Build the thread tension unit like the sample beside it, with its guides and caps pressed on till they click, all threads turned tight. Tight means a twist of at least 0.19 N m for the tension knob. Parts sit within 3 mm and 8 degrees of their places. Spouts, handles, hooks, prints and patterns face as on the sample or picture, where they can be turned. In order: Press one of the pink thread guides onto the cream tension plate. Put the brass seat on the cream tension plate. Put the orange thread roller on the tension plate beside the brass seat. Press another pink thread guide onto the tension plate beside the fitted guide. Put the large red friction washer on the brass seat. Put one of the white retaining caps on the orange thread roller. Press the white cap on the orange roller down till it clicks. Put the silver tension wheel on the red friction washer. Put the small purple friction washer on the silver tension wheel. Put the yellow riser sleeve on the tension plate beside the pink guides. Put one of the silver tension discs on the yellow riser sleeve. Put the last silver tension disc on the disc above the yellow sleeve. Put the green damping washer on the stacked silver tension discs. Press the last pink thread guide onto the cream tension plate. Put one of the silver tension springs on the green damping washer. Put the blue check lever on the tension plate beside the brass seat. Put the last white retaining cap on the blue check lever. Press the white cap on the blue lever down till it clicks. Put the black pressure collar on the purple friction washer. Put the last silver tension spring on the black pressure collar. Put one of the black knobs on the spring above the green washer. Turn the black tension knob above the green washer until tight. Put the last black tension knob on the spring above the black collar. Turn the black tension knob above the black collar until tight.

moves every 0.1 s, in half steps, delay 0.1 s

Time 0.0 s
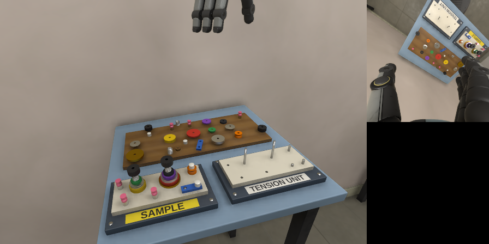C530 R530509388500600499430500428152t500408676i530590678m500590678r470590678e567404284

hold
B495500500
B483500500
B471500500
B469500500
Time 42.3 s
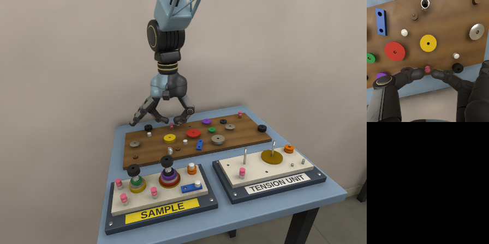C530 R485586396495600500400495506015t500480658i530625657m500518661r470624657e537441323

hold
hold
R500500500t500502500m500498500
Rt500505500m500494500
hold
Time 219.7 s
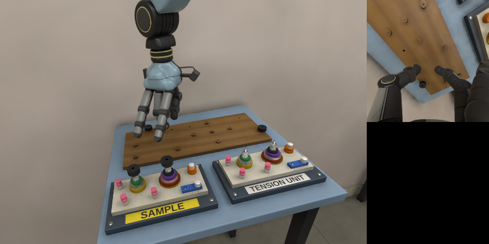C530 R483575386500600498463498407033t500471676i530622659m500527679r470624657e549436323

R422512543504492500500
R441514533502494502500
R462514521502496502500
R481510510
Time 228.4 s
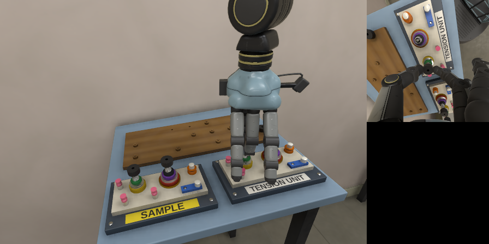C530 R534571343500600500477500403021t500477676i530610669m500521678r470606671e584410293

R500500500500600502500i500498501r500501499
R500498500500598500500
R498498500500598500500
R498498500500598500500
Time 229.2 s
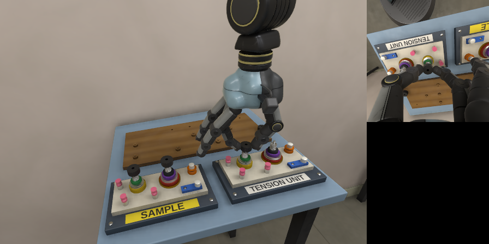C530 R534572343500600500401500511021t500477676i530607670m500521678r470607670e572408287

R500500500500596502500
R498498500500598500500
R498498500500598500500
R500498500500598500500
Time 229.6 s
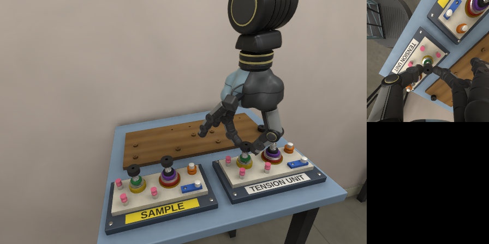C530 R534572343500600500431500573021t500477676i530607670m500521678r470607670e567408285

R500498500500598500500
R498500500500598500500
R498498500500598502500
R500498500500598502500e487500493
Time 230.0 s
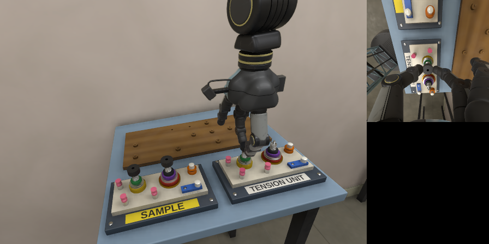C530 R534572343500600500496500600021t500477677i530607670m500521678r470607670e562408282

R500498500500598500500
R500500500500596500500
R498498500500596500500
R500498500500598500500
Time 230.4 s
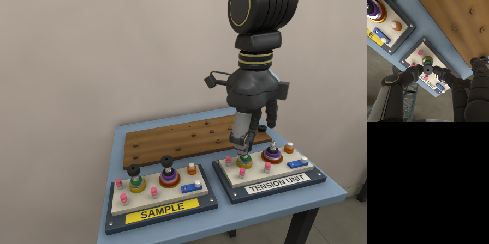C530 R534572343500600500562500579021t500477676i530607670m500521679r470607670e559408281

R500500500500598500500
R498500500500598500500
R500498500500598500500
R500498500500598500500
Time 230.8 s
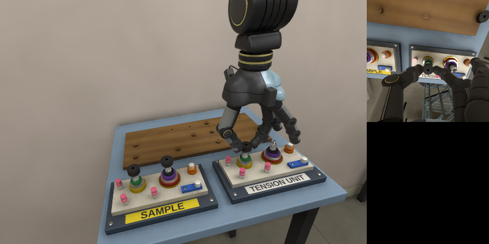C530 R534572343500600500598500519021t500478676i530607670m500522679r470607670e554408278

R500500500500598502500
R498500500500598502500
R498498500500596500500t500504498i500501500m500494498
R498498498500584500500t500502499m500498499e481504490
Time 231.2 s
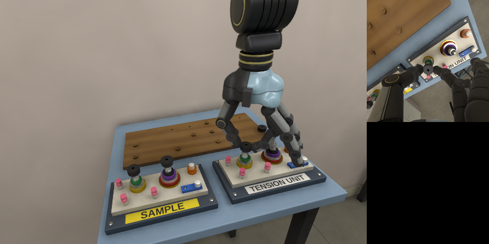C530 R534572343499600500587500450021t500478676i530607670m500522679r470607670e549409276

R498500498500566500500t500499500i500499500m500500499
R500502500500542500500m500501500
R500506500500518500500t500499500
R500506500500488500500t500499500i500501500m500501500
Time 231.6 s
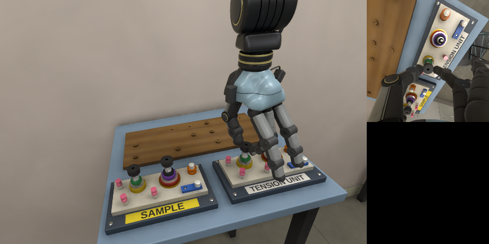C530 R534572343500600500553500415023t500477676i530606670m500523678r470607670e545409274

R502504500500458500500t500497500m500502500
R502500500500432500500t500495500m500504500
R500500500500412500500i500504497m500503500r500505497
R500500500500402498500i500510492m500501500r500511493
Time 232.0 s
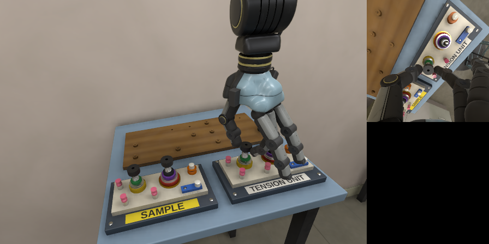C530 R534573343500600500572500431028t500474676i530608670m500525679r470607670e546409276

R500500500500400498500t500499500i500513490r500513491
R500500500500400500500i500511492m500499499r500511492
R502498500500400500500i500507495r500507494
R502498500500400500500i500505496
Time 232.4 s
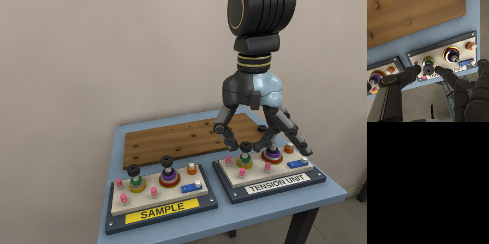C530 R533573343500600500600500495032t500472676i530620661m500526678r470620661e551409279

R500500500500402500500t500501499r500503497
R500500500500404500500
R500500500500404500500e529498513
R500500500500404500500
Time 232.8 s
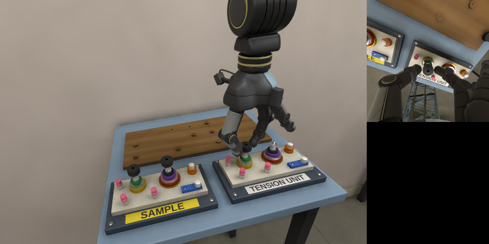C530 R534573343500600500578500562030t500472676i530624657m500526678r470622659e556408281

R502500500500406500500
R500500500500406500500
R500500500500406500500
R500500500500404500500
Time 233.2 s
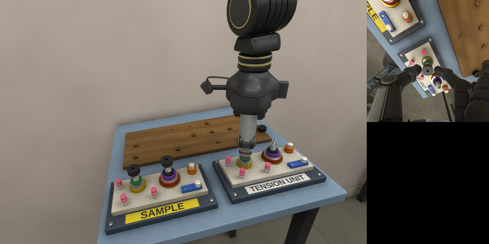C530 R534572343500600500521500598030t500473675i530624657m500526678r470622659e562408283

R502500500500404500500
R502500500500404500500
R500500500500404500500
R500500500500402498500
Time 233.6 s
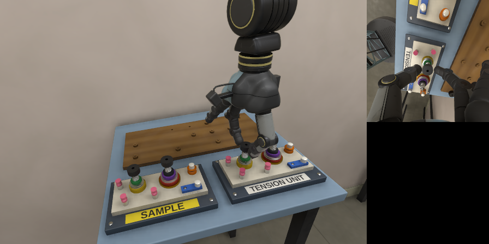C530 R534572343500600500453500588030t500473675i530624657m500526678r470622659e566408285

R500500500500400498500
R500500500500400500500e531504515
R500500500500400500500
R502500500500400500500
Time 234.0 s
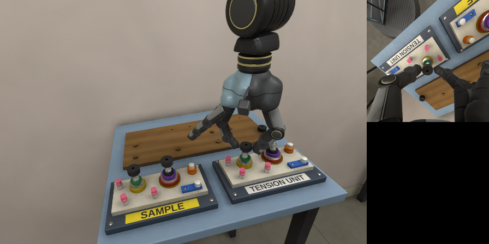C530 R533573343500600500406500535030t500473675i530624657m500526678r470622659e571409288

R500500498500400500500
R500500500500402500500
R502500500500402498500
R500500500500400498500
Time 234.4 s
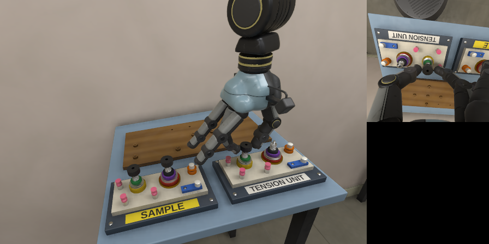C530 R534572343500600500407500464030t500473675i530624657m500526678r470622659e577409290

R500500500500400500500
R500500502500400500500
R502500500500398500500e542512524
R500500500500396498500
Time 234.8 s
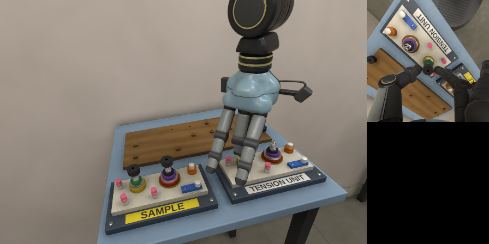C530 R534572343500600500454500411030t500473675i530624657m500526678r470622659e583411293

R502500500500396498500
R500502500500396500500
R500502500498396500500
R500500500500402500500t500502500m500498500r500503497
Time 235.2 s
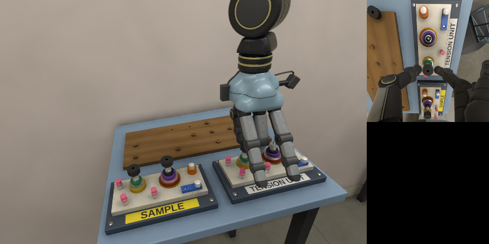C530 R534572343500600500528500404030t500473675i530624657m500526678r470622659e592413298

R500500500500420500500t500505500m500495500e552524527
R500500498500442500500t500508500m500492500e555528531
R502500500500470500500t500511500m500490500r500503497
Rt500501499i500499501m500498499r500503498
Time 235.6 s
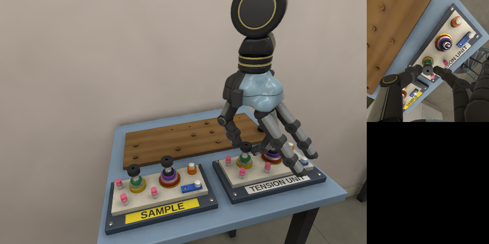C530 R534572343500600500577500436023t500476676i530624657m500522678r470621660e602418305

Rt500501499i500494505m500497498r500499500
Ri500493506r500497503
R500500500500508500500t500505498i500492506m500494498r500493506
R498500500500528500500t500505499i500492506r500492506
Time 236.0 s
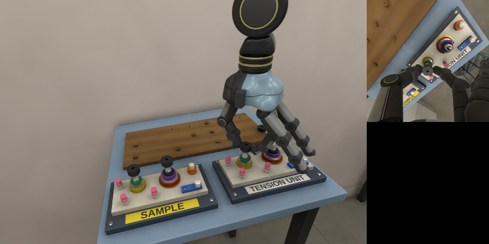C530 R534572343500600500579500439022t500476676i530620661m500521678r470621660e604419305

R500500500500552500500i500492505r500495504
R500500500500578500500i500493505
R500500500500596500500r500497502
R498500500500604500500r500498501
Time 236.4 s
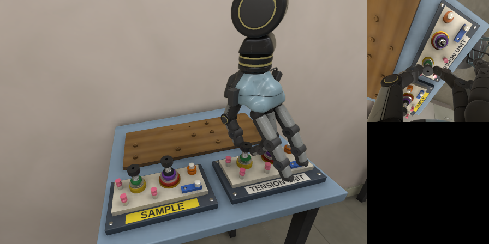C530 R534573343500600500554500416021t500477676i530611667m500521678r470614666e598416302

R498498500500604502500
R500498500500604502500r500498501
R500500500500604500500i500499500r500496502
R500500500500604500500
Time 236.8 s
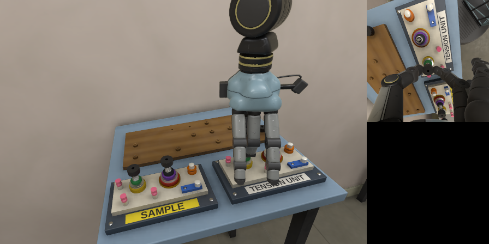C530 R534573343499600500482500402021t500477676i530609669m500522678r470612667e589412297

R498498500500604500500
R500498500500602500500
R500500500500600500500
R500498500500600500500
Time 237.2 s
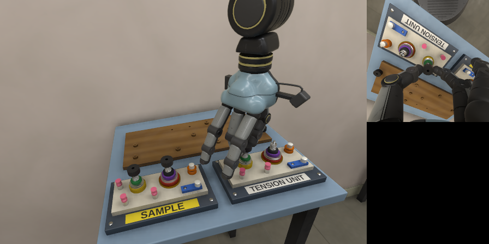C530 R534573343500600500419500441021t500477676i530608669m500521678r470608669e581410293

R500498500500600500500
R498500500500600500500
R500500500500600500500
R500498500500598500500
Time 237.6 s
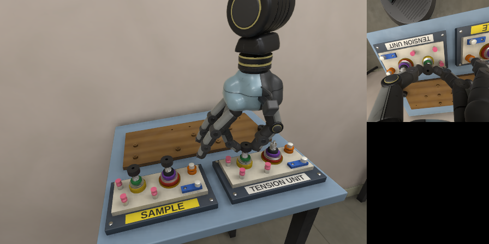C530 R534573343500600500400500510021t500477676i530608669m500521678r470608669e574409289

R500498500500598500500e483498488
R500498500500598500500
R500498500500600502500
R498500500502600502500
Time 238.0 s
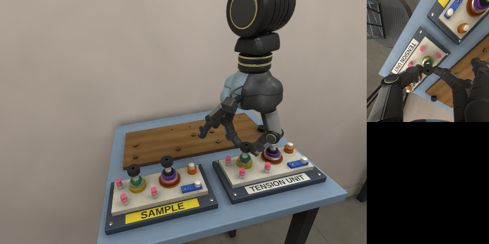C530 R534573343500600500431500573021t500477676i530608669m500521678r470608669e570409287

R500500500500600500500
R498498500500598500500
R498500500500598500500
R500498500500600500500
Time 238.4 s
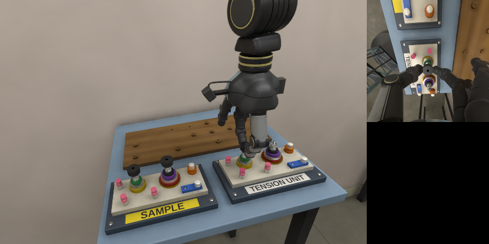C530 R534573343500600500497500600021t500477676i530608669m500521678r470608669e565408284

R500498500500600500500
R500500500500598500500
R500500500500598500500
R498498500500600500500
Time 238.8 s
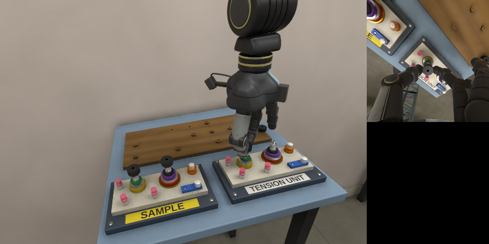C530 R534573343500600500564500577021t500477676i530608669m500521678r470608669e560408282

R498498500500600500500
R500500500500600500500
R500500500500598500500
R500498500500598500500
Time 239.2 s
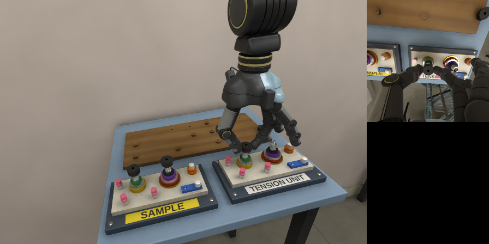C530 R534573343500600500599500515021t500477676i530608669m500522678r470608669e554408280

R500498500500600500500e481502490
R498500500500600500500
R498500498500596500500t500503499m500496499
R498500498500580500500t500501500m500499500
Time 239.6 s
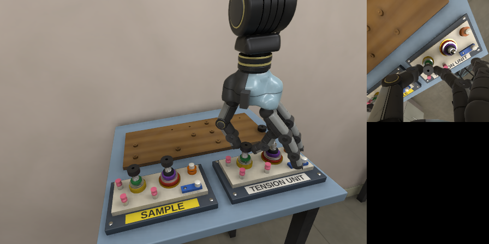C530 R534573343500600500584500446021t500477676i530608669m500522678r470608669e550409278

R500500500500560500500t500499500m500501500
R500502500500534500500
R500504500500510500500t500499500m500501500
R500502500500478500500t500498500m500501500
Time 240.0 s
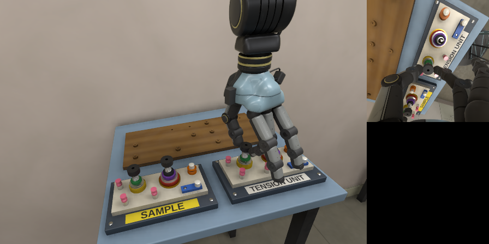C530 R534573343500600500552500415024t500476676i530608669m500523678r470608669e546410276

R500500500500450500500t500496500m500503500
R502500500500426500500
R500500500500408500500i500506497r500506497
R500500500500400500500i500511493m500500499r500511493
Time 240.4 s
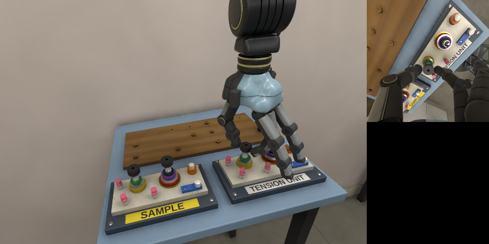C530 R534573343500600500575500434029t500473676i530608669m500526678r470608669e548409277

R500500500502400500500i500512491m500499500r500512491
R500500500502400500500i500509492r500509493
R500500500500400500500i500507494r500506494
R502500500500400500500r500504497e531498515
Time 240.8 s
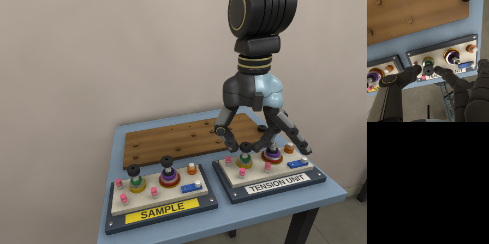C530 R533573343500600500600500501030t500472676i530620661m500526678r470620661e553409280

R502500500500402500500
R502498500500402500500r500504496
R500498500500400498500
R500500500500400498500
